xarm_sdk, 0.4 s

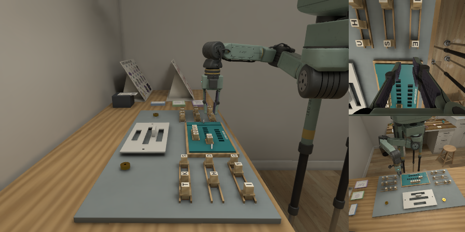R 487 -278 85, 2 0 -100, -98 21 -2, 28. Base. Camera 811 582 340, -18 -94 -30, -98 19 -2
arm.set_servo_cartesian([486.6, -278.3, 85.4, -179.0, 0.4, -102.2])
arm.set_gripper_position(201)
base.move(0.0, 0.0, 0.0)

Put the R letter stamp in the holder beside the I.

arm.set_servo_cartesian([452.0, -370.8, 85.4, -180.0, 0.1, -102.4])
base.move(-0.2, 0.1, 0.0)
